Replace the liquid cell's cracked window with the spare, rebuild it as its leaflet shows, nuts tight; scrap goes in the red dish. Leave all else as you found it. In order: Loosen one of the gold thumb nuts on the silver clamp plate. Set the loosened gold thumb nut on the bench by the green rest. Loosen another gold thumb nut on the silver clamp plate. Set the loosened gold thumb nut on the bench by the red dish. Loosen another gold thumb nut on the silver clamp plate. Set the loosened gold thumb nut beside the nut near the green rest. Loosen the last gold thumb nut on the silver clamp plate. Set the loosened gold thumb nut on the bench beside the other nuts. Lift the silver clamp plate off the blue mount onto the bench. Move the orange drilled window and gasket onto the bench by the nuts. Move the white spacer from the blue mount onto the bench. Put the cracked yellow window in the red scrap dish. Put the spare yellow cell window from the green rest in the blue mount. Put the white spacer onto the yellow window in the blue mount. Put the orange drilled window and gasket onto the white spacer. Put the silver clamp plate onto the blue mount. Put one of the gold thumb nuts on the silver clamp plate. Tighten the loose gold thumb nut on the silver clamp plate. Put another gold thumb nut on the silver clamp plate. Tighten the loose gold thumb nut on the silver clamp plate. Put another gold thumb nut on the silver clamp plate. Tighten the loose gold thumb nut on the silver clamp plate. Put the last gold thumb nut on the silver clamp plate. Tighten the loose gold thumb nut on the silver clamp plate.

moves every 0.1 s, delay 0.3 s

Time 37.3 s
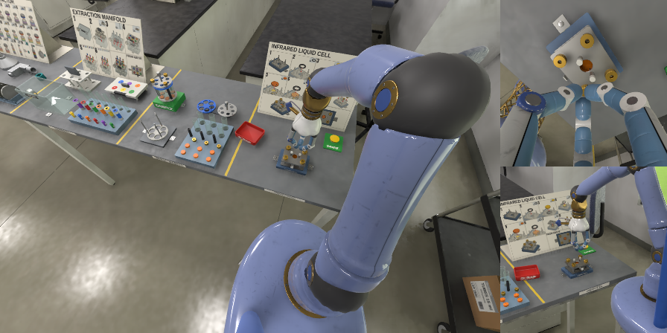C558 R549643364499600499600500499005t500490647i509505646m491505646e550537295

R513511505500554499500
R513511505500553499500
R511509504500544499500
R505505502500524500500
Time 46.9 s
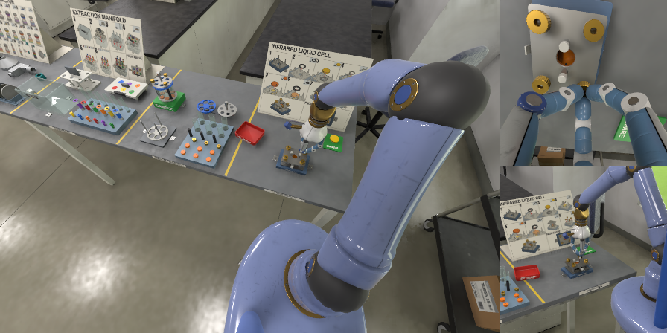C558 R558656368500600501556499583005t500491646i509507647m491505647e563545303

R499502499500441500500t500499500
R499502499500441500500t500501500
R499502499500441500500i500498500
R499502499500441500500t500502500m503501500
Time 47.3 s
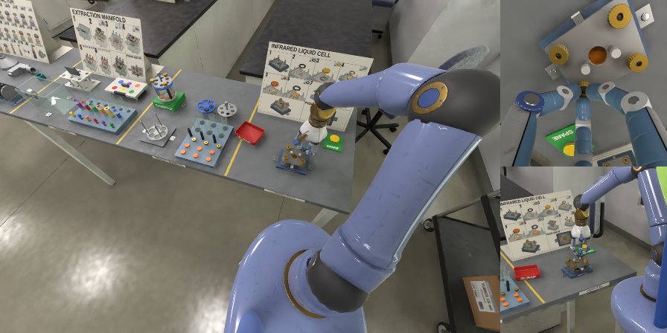C558 R558656368500600501471499596007t500488647i510506647m490505647e571547302

R500502499500441500500e523513501
R500502499500441500500t500501499m504502499
R500502499500441501500i499501500
R499502499500441500500
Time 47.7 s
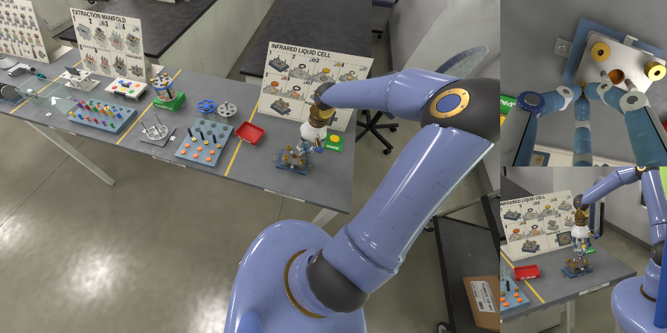C558 R558656368500600501408500538007t500488647i510504646m489504647e578550302

R500502499500441500500i499502500m504503499
R500502499500441500500
R500501500500445500500i500502500m503502499e518517501
R500496500500465500500i500501501m503501500
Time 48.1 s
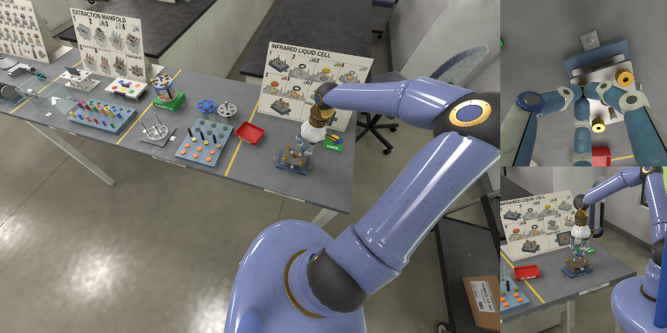C558 R558656368500600501412500453006t500489646i510503646m490504647e587555302

R500492500500492501500i500501501m502500500
R500494500500522500500m499498500
R500498500500546500500m498498500
R499499500500556500500i500500499m498498500
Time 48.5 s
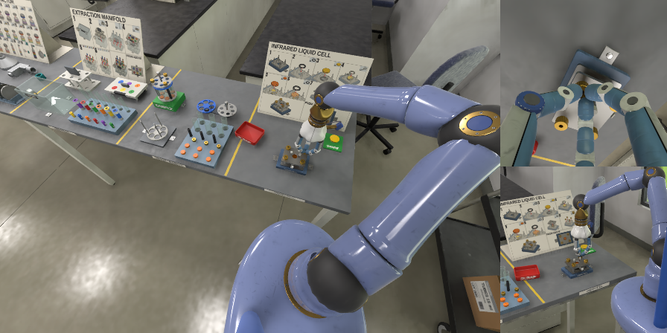C558 R558655368501600500466500406005t500489646i509505646m493508646e593561302

R500499500499557500500e483487500
R501500500499557500500
R500500501499558499500
R499500500499558499500
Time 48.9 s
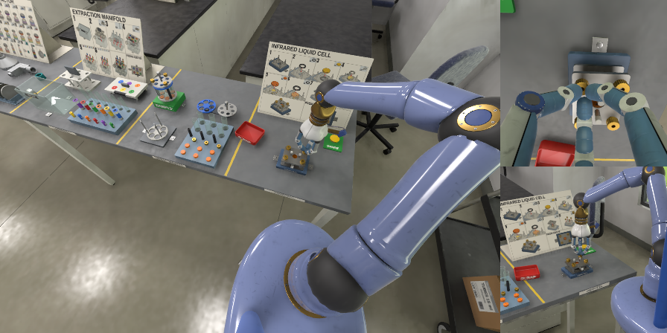C558 R558654368500600500420500439005t500489646i509506647m492506646e588555301

R500500500500557500500e484491500
R501500500500558500500
R500499500499557500500
R499499500499557500500
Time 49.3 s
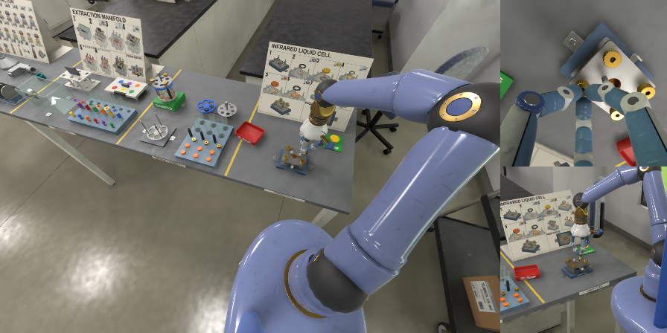C558 R558654368500600500403500523005t500489646i509506646m492505646e579550301

R500500500500558500500
R501500500500558499500e486495501
R500500500499557499500
R500500500499557500500
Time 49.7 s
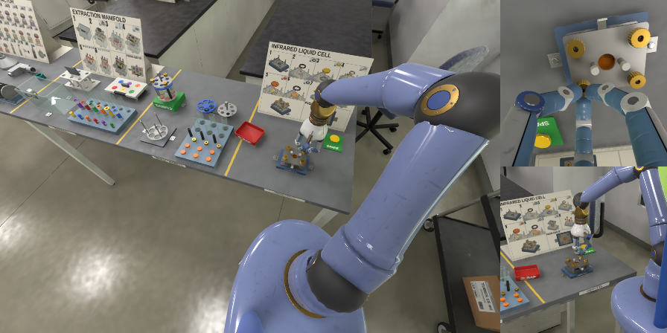C558 R558654368500600500456500590005t500489646i509506646m492505646e572546302

R500500500500558500500
R500500500500558500500
R500500500500557500500
R500500500499557499500
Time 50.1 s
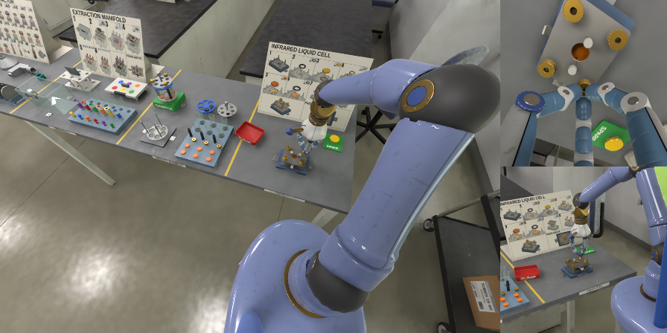C558 R558654368500600500542500591005t500489646i509506646m492505646e565545302

R500500499499557499500e488499501
R500499500500557499500
R501499500500558500500
R500500500500558500500
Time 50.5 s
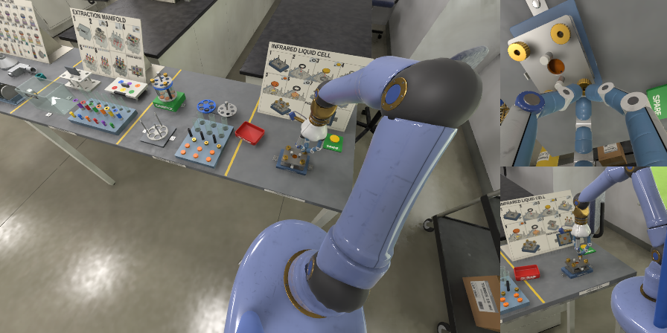C558 R558654368500600500597500525005t500489646i509506646m492505646e558543303

R500500500500557499500
R500500500499557499500
R500501500499553500500
R500505500500533500500
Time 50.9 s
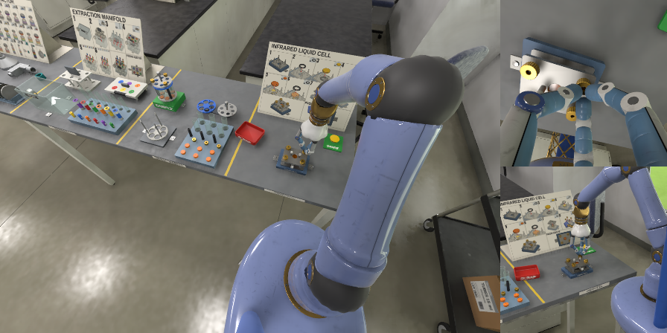C558 R558654368500600500580500441005t500489646i509506646m492505646e552543303

R500508499e501502503
R500506499500501499500
Rm499501501
R501503501500500500500m498502502
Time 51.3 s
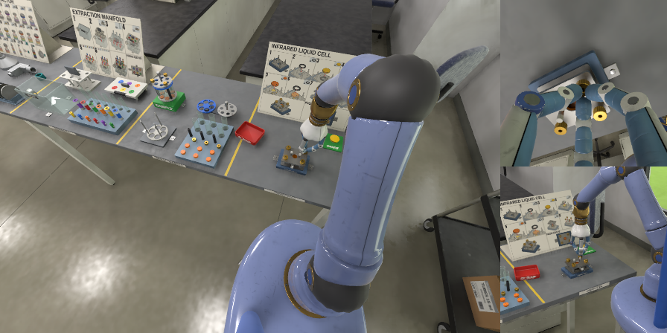C558 R558655368500600500521500402005t500489646i509506646m492505646e547543304

hold
R501503501500495500500
R501503501500475500500
R501503500500453500500m497502503
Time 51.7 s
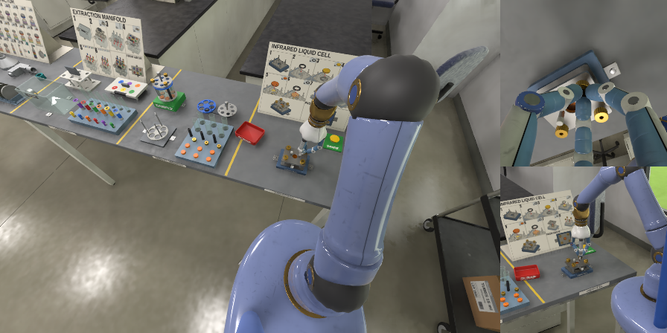C558 R558655368500600500519500402005t500490646i509506646m492504645e548543305

R501503500501443500500i500499500
R500503500501441500500m497504503
R500503501500441500500
R500503501500441500500m496505504e518503500
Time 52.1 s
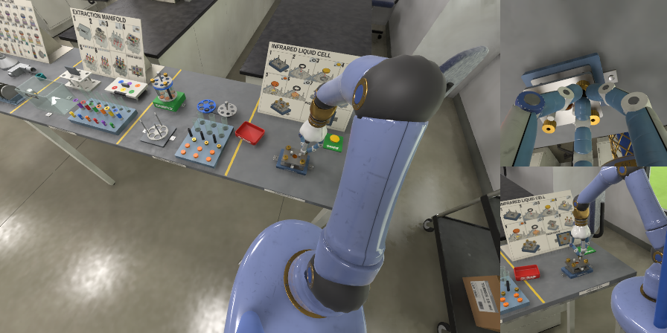C558 R558655368500600500553500415005t500490646i509506646m492503645e550543305

R500503500501440501500i499498500
R500503500500441501500
R500504500500441501500i498497499m495505503
R499504500500441501500m494505504
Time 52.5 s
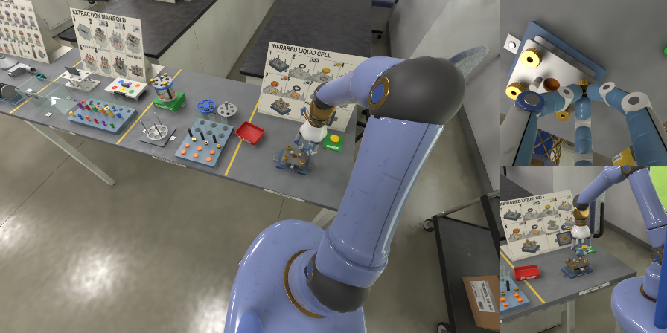C558 R558655368501600500599499487005t500490646i510507647m492504646e556543304

R499504500500441501500
R499504500500441501500
R499504500500440501500i497496498m494504503e520506500
R500504499500441501500m494504503e521507500
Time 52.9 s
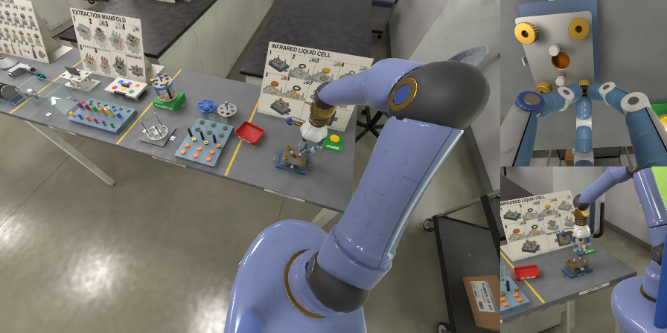C558 R558655368500600500573499569006t500490646i510507647m492505646e562544303

R500504499500441501500e520508500
R500504500500441501500e520509501
R500504500500441501500e520510501
R500504500500441500500i499500500e520510501
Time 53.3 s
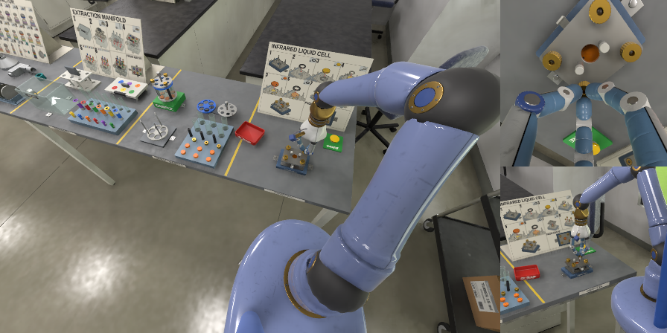C558 R558655368500600500493500600006t500490646i510505647m491506647e570546302

R499504499500440500500i501502501
R499504499500441501500
R500504500500441501500
R500503500500441500500m497505503
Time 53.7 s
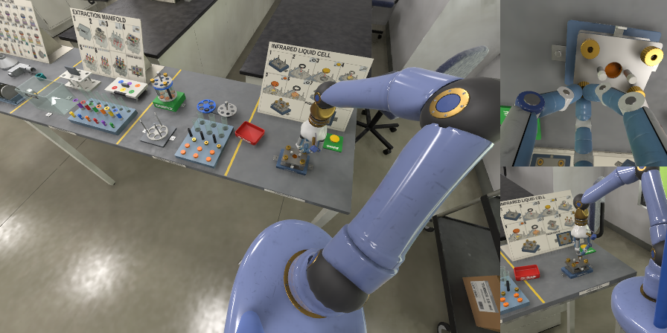C558 R558655368501600501418500557004t500490646i508503646m490505647e578550302

R500503500500441500500e521517502
R500503499500441500500
R500503499500441500500m496506503
R500502500501445500500m496507503
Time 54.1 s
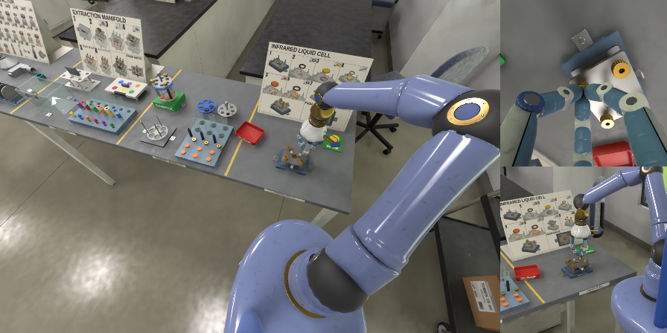C558 R558655368500600501404500473005t500490646i509505647m490504647e586554302

R500498500501465500500
R500493500500492500500m501501500
R500494500499522500500m503497498e495493498
R500497500500546500500m503496498e488488498
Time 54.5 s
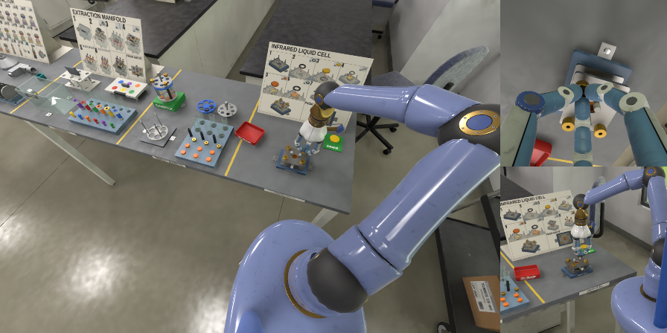C558 R558656368500600500458500409007t500489646i508505647m489507648e593561302

R500499500500556499500m502497498
R500499500499558500500
R500500500499559500500
R501500500499559500500e483488500
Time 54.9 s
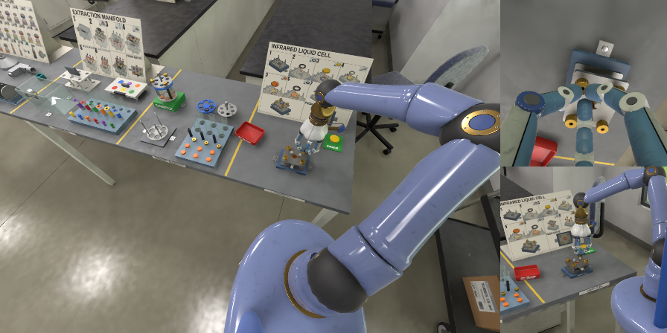C558 R558654368500600500436500423006t500489646i509505647m490507648e591558301

R500500500499558500500
R500500500500558500500
R500500500500558499500
R500499500499558499500e484493501
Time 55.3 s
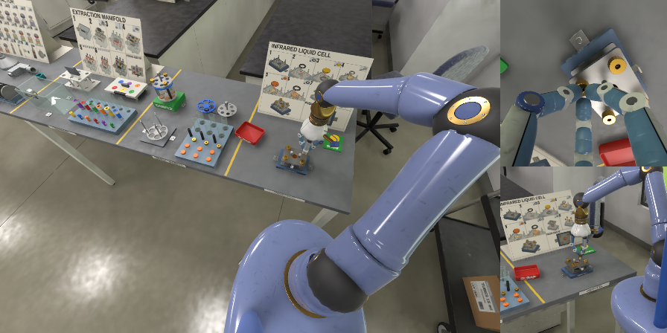C558 R558654368500600500400500503005t500489646i509505647m491506646e583552301

R500499500499558500500
R501501500499555500500
R500505500500533500500
R500508500500507500500
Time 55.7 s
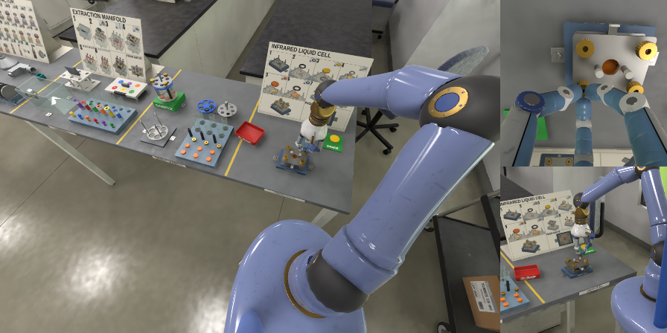C558 R558654368501600500439500579005t500489646i509505647m491505646e575548301

R501506500500477500500
R501504500500453500500
R500503499500442500500
R500503499500440500500i502500501m500502501e521510500
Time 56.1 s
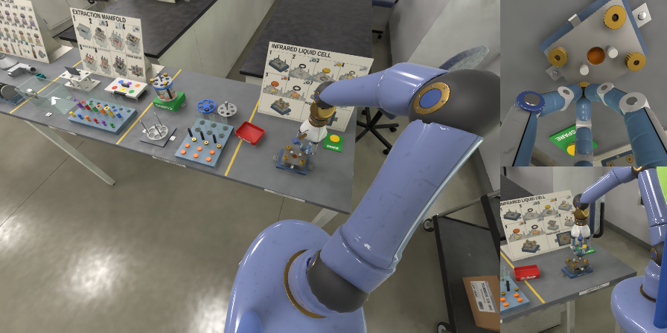C558 R558655368500600500485500599005t500489646i509505646m491505646e571547302

R500503499500440501500
R500503499500440501500i503500501
R500503499501440500500
R500503499501441500500m501503502
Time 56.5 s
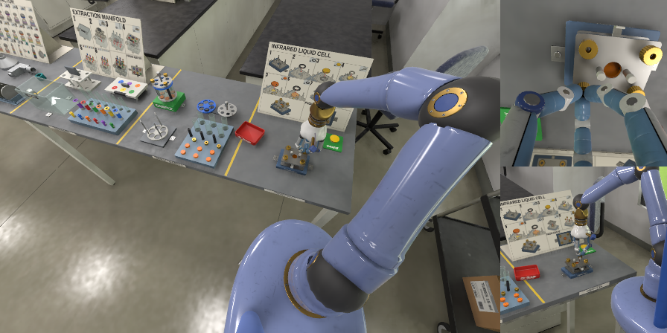C558 R558655368501600500419500559004t500489646i507505646m490504646e577550302

R500502499500441500500i504500502m501504502e521517502
R500502500500440500500i504501502
R500502499500440500500i501501501m500506502
R500501499501445500500m499506502
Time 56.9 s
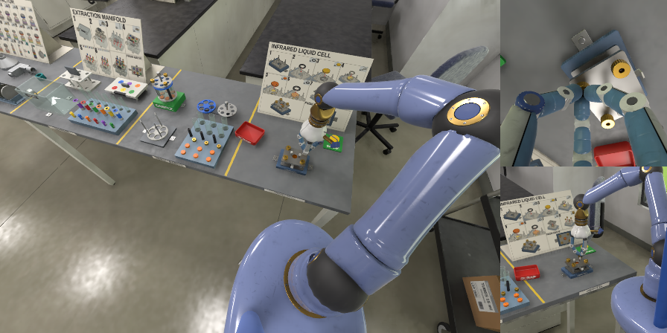C558 R558655368500600501403500474004t500489646i508505646m491503646e586554302

R500497499501465500500i498500499m498507502
R501493499
R500494500m498501500
Rm499497500
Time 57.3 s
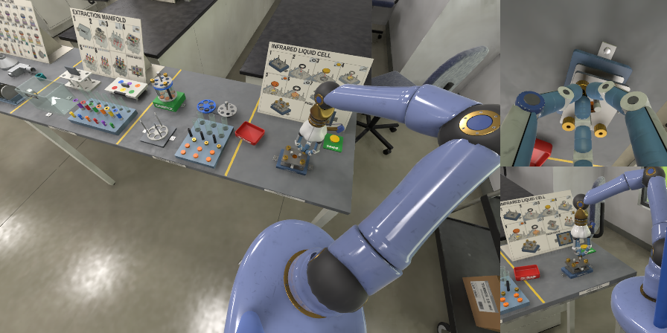C558 R558655368500600500457500410005t500489646i511506647m493504646e593561302

Rm500497499
hold
R500499500500503500500t500497500i503502500m498500499
R500498500499519500500t500491500i508504500m493504500
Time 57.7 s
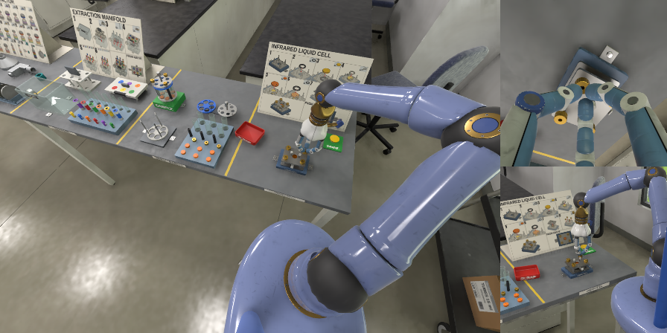C558 R558654368500600501468501405007t500489646i509505647m490508647e594561301

R500497500499536500500t500491500i508505500m492504500e491491499
R500497500500546500500
R500499500500549500500
R500503500499547500500
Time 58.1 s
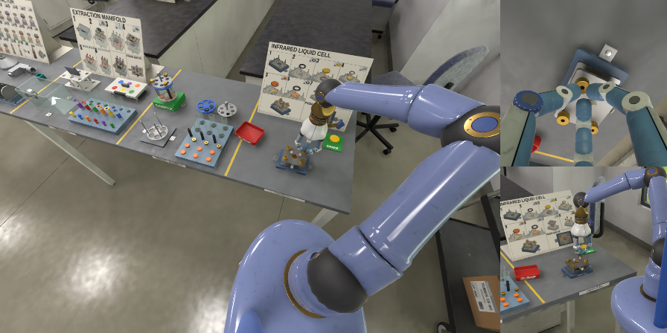C558 R558653368500600500456500410011t500486646i512507646m489507646e593560301

R500507500499541500500e489495503
R501511500500524500500e496501505
R501513500500508500500
R500508500
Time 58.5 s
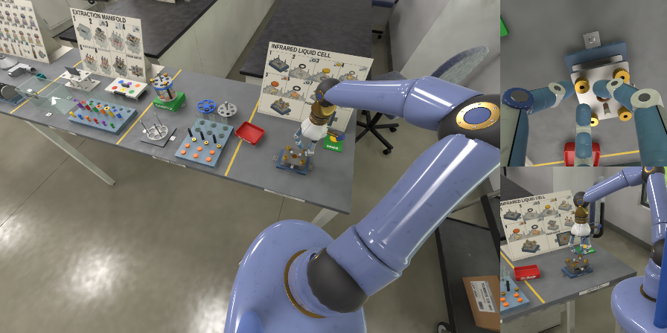C558 R558653368500600500408500461024t500480646i517510646m483510647e587554301

hold
R500500499
hold
Rt500502500i498498500m502499500
